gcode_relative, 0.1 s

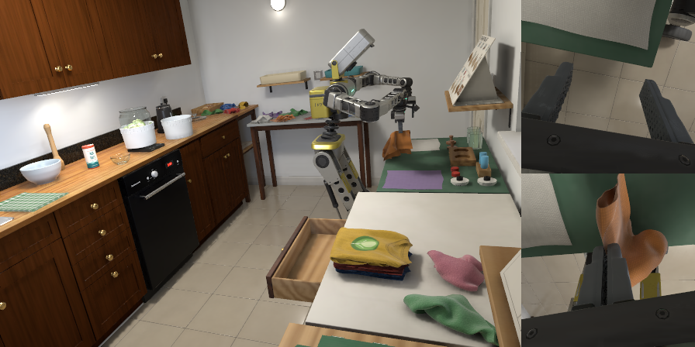R 377 -103 959, -1 23 -97, 4 -97 -23, 2. L 379 303 949, 0 -21 -98, -100 -1 0, 66. Base. Camera 567 -2294 1501, -41 86 -31, 91 39 -14

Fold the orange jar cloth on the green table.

T1 G91 G1 X7.1 Y7.2 Z4.4 A-1.0 B0.0 C0.0 S0.0
